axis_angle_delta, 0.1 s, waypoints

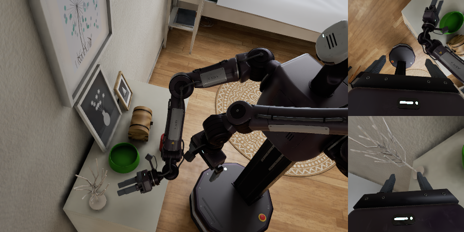R 675 -190 100, 95 -24 -21, -31 -64 -70, 60. L 442 -41 363, 0 0 -100, 0 -100 0, 110. Camera 824 204 1190, -39 -44 -81, -84 53 12

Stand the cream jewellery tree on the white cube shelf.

right position: 0.6 0.2 -0.5; rotation: -0.95 0.21 0.22 9.3
left position: 0.0 0.0 0.0; rotation: -0.87 -0.48 -0.09 0.1
